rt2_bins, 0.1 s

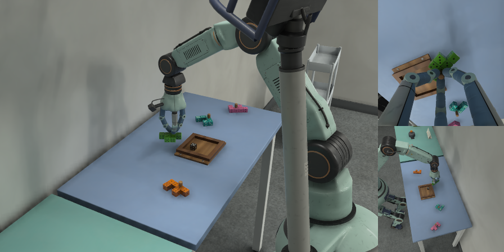R 508 61 886, 2 0 -100, 82 -57 2, 7, tips 0 -11 146, 11 6 147, -11 5 147. Base. Camera -441 904 1608, 63 -61 -49, -70 -72 0

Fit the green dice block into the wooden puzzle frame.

0 119 112 128 128 127 110 255 128 128 128 128 128 128 128 128 128 128 128 128
